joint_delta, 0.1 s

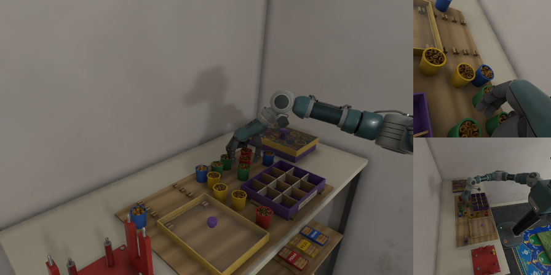R joints 58 48 -51 79 81 -65 -25, 645 -233 934, 0 0 -100, 71 70 0, 53, tips 15 13 125, 24 81 126, 6 81 125, -10 40 66, -22 39 60. Torso joints 707. Base. Camera 138 457 1412, 64 -64 -43, -70 -71 2

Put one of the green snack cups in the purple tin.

R494501500501499506497500t500500500i500500500m500500500r500500500l500500500 B500500500
